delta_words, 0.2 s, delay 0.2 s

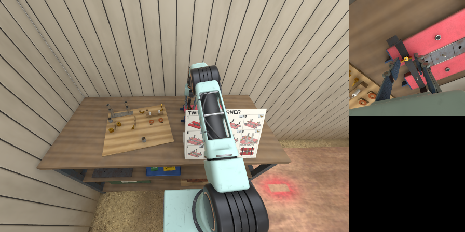R 120 672 694, 1 100 -1, 98 -1 -18, 46. Base. Head -2 48. Camera 729, 0 75 66, 100 0 0

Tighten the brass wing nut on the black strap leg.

R right 0 ccw 50 B500500500
